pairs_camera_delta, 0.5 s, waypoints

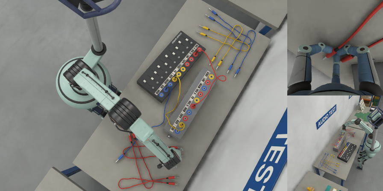R 182 350 1249, 21 18 96, -9 -97 20, 8, tips 0 -16 131, 8 8 129, -5 8 130. Base. Camera 2143, 0 -21 -98

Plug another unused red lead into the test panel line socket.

position x=+0 y=-2 z=-7 rotation rx=+0.0 ry=+0.2 rz=+0.0 grip=-8 thumb thumb_x=+0 thumb_y=+15 thumb_z=-9 index index_x=-11 index_y=-14 index_z=-12 middle middle_x=+9 middle_y=-14 middle_z=-11 | base forward=+0 left=+0 turn_left=+0.0
